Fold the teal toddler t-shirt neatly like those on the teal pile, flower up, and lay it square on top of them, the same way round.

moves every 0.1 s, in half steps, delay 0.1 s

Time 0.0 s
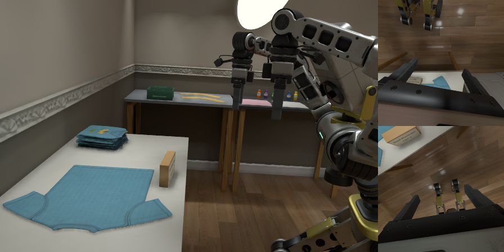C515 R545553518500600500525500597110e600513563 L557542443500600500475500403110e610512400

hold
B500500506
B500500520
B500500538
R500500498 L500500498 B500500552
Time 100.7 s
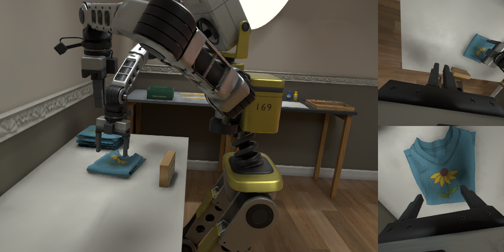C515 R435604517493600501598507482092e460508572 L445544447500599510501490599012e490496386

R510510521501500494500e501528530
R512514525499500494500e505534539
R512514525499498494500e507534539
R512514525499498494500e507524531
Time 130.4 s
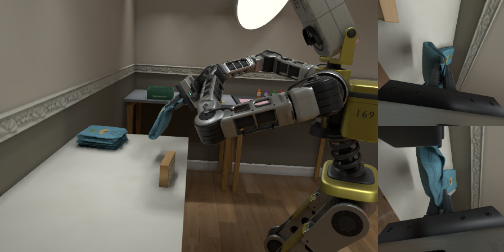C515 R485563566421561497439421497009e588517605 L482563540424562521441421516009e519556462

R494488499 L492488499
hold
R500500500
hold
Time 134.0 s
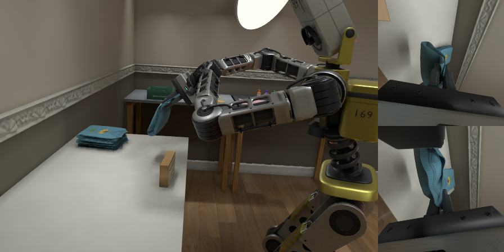C515 R478561568421562498438421498009e583516606 L475561542425562522440422517009e515555463

B544500500
B553500499
B559500499
B562500500
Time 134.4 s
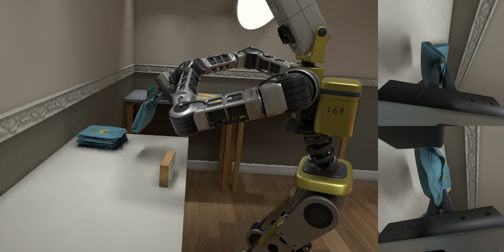C515 R457561579421562498438421498009e564516616 L453561553425563522440422517009e495555473

B564500500
B564500499
B561500499
B556500500
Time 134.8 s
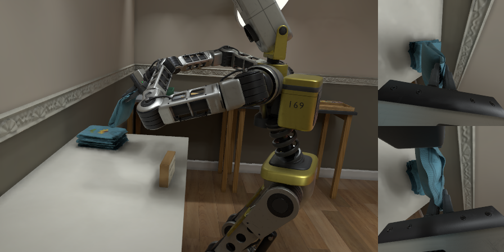C515 R435561590422562499438422499009e539516628 L431561564425563522440422517009e470555486

B549500500
B541500500
B531500500
B519500500
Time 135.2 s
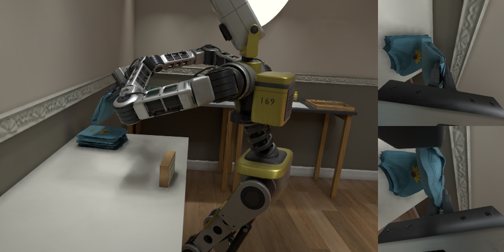C515 R418561598422562498438422499009e522516637 L414561572425563522440422517009e453555494

hold
hold
hold
hold
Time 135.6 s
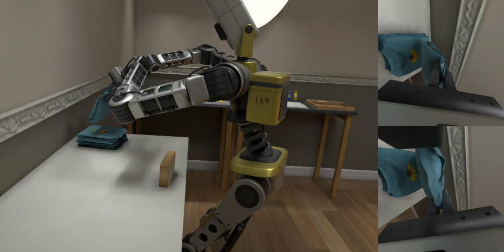C515 R417561599421562499438421498009e521516637 L414561573425563522440422517009e452555495

hold
hold
hold
hold
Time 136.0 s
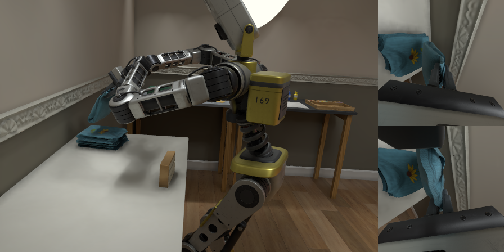C515 R417561599421562499438421498009e521516637 L413561573425563522440422517009e451555495

hold
hold
hold
hold
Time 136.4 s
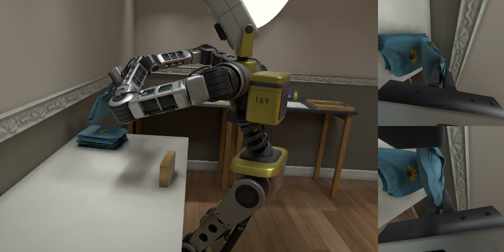C515 R417561599421562499438421498009e521516637 L413561573425563522440422517009e451555495

hold
hold
hold
hold
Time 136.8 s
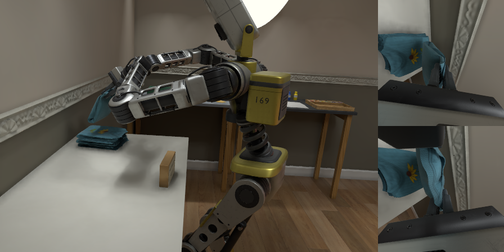C515 R417561599421562499438421498009e521516637 L413561573425563522440422517009e451555495

hold
hold
hold
hold
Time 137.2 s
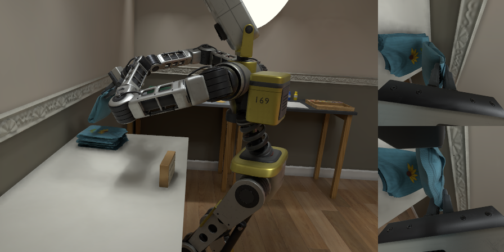C515 R417561599421562499438421498009e521516637 L413561573425563522440422517009e451555495

hold
hold
hold
hold
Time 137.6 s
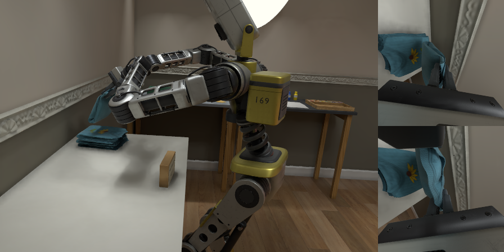C515 R417561599421562499438421498009e521516637 L413561573425563522440422517009e451555495

hold
hold
hold
hold
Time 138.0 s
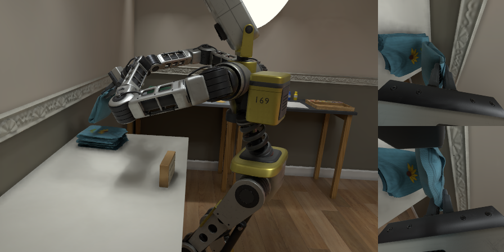C515 R417561599421562499438421498009e521516637 L413561573425563522440422517009e451555495

hold
hold
hold
hold
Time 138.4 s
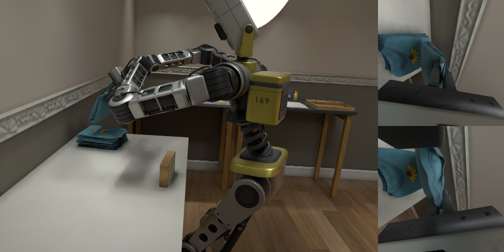C515 R417561599421562499438421498009e521516637 L413561573425563522440422517009e451555495

hold
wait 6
R494502499 L496500500
R490502501 L490502499500500502500
R486502499 L486504499
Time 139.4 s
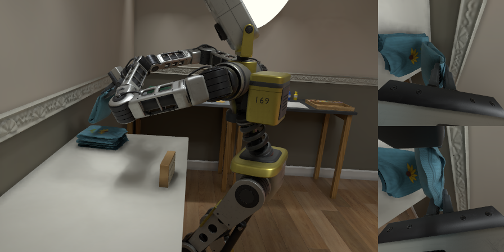C515 R415561599422562499438422498009e520517637 L412561573425562522441422517009e451555495

R486502499 L486504499
R486504499 L486504499
R484504501 L484504499
R482506498 L482504500
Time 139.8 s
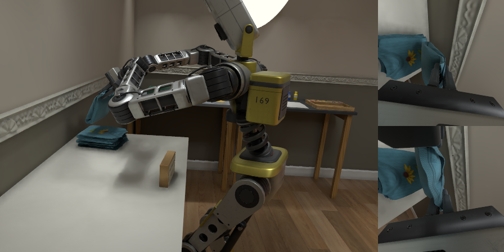C515 R412562599422562498438422498009e518518635 L409562573425562522441421517009e451555494

R482506500 L482504500
R482506500 L482506498
R480506498 L480506498
R480508500 L478508498500498500500
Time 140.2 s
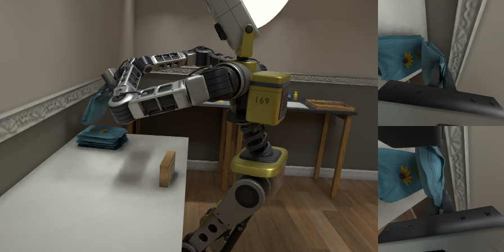C515 R408564599422562499438422498009e515519632 L404564573425562521440422517009e451555494

R480510500 L480510500
R478510500 L480512502500500498500
R478512500500498500500 L480514500
R478516500500498498500 L480516500
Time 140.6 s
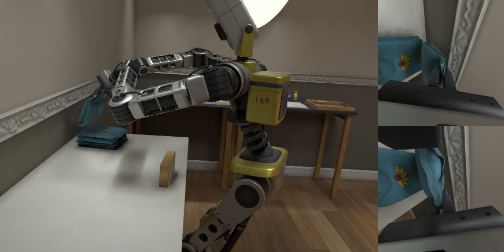C515 R403566599422562498438422498009e512522629 L400566573425563521440422517009e451556494

R480518502 L480516500
R482518500 L482518500
R486520501 L486522501
R490522501500500502500 L490524501
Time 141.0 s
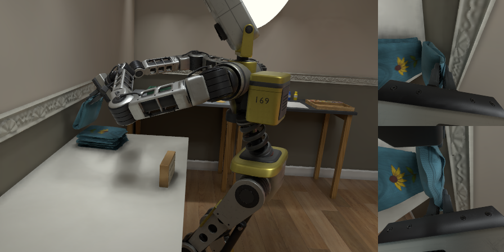C515 R399571599422562498438422498009e509525626 L396571573425562521440422517009e452557494

R494526501500500504500 L494524499500498502500
R500528500500500504500 L500526500502498504500
R504526498499500506500 L504526500501500506500
R508524499499500506500e509510511 L508526499501500506500
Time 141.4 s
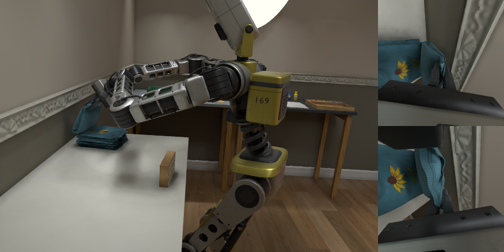C515 R399576599420560498440420498009e509529626 L396576573423560521442420516009e453560493

R512524499499500508500e507512513 L512524499501500506500
R514522499499500508500 L516522499501500508500
R518520500499500508500 L516520497503500508500
R520520500499500508500 L518520498503500508500
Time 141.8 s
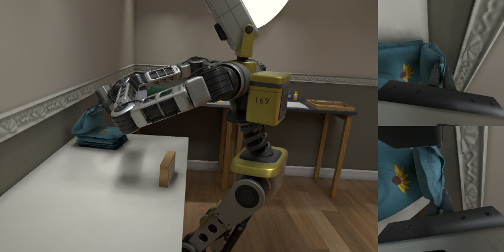C515 R402581599416555497445416498009e511532629 L399581573420555522447417514009e454564490

R520518498499500508500 L518518498501500508500
R518516498499500508500 L520516500501500508500
R518516500499500508500 L520516498501500508500
R520516500499500508500 L520516498501500508500
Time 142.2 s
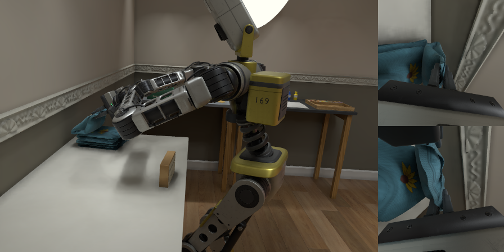C515 R407585599413549497451413499009e515539633 L404585572416549523453413513009e456568489

R520516500501500508500 L518514500501500508500
R518514498501500508500 L518514500501500508500
R516514499499500508500 L518514500503500508500
R516514499499500508500 L518514500503500506500
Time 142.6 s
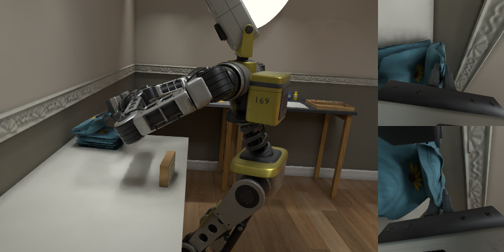C515 R410588598410544497456410499009e519545636 L407587572413544524458410511009e458571487

R518514500499500508500 L518514500501500506500
R516512497499500508500 L516512499501500506500
R516510499499500506500 L516512499501502506500
R514510499499500506500 L514512499501500506500
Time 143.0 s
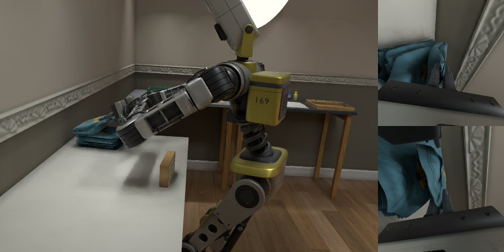C515 R415591598408539497461408499009e523551638 L411591572411539525462408510009e460574486

R514510499499500506500 L514510499501500506500
R512508501499500506500 L514510501502500504500
R512508501500500504500 L512508499502500504500
R512510499500500504500 L510508501500500504500
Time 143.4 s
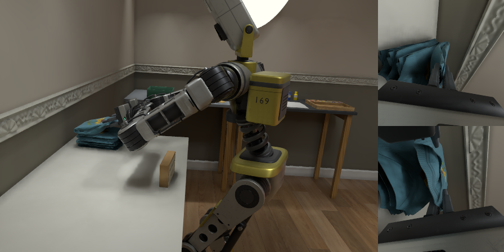C515 R417592598407536497464407499009e526555639 L414593572410536525465407509009e461576486

R510508501502500504500 L508506499500500504500
L506504501
R502500500500500502500
hold
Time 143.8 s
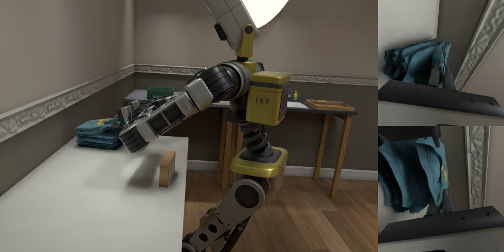C515 R418593598406534497466406499008e528558639 L415594572410535525467406509009e462576486

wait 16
R502502500 L502502500
R504504500 L504504498502500502500
R506506501 L506506499
R506508499500500502500 L506506501500500502500
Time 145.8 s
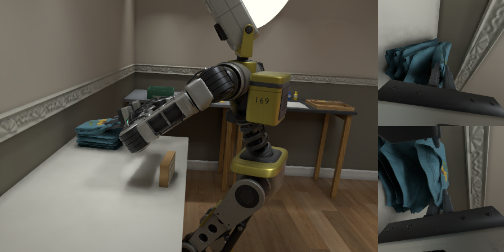C515 R419594598406534497466406499008e529558639 L416594572409534525467406509009e462577486

R506508499 L506508501e500498502
R506508501500500502500 L506508499500500502500
R506508499 L506508499
R506510499500500502500 L508510499
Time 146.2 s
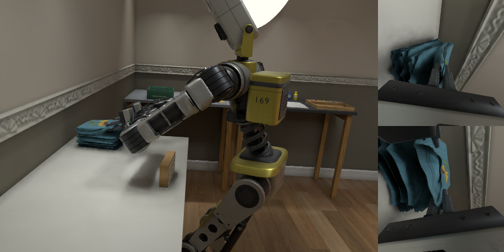C515 R420596598406533497467406499008e530560639 L417596571409533525468406509009e463577486

R506510499 L506510499500500502500
R506510499500500502500 L506510499
R504510496e502502500 L506512499
R504510496 L504510496
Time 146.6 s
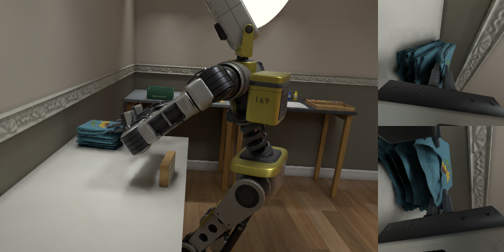C515 R422598597405532497468405499008e531562639 L419598571409532525469405509009e464579485

R502508496 L502508496502500502500
R502508496500498502500 L502508496
R502506498 L502508496
R502506498 L502506498
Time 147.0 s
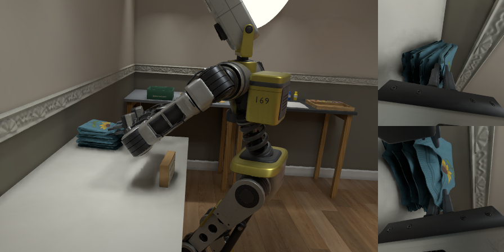C515 R422600597405531496469405499008e531563639 L419600570409531525470405508009e464579485

R502504498
hold
hold
hold
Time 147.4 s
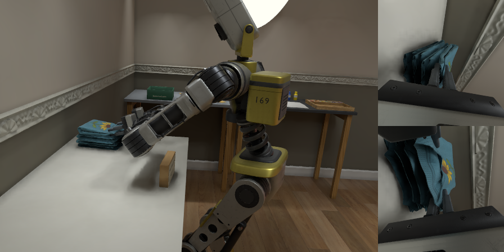C515 R423601596405531496469405499009e532564638 L419601570408531525470405508009e464580485

hold
R498496500500500500510
R498492500500500500514
R498490500
R498490500500500498506
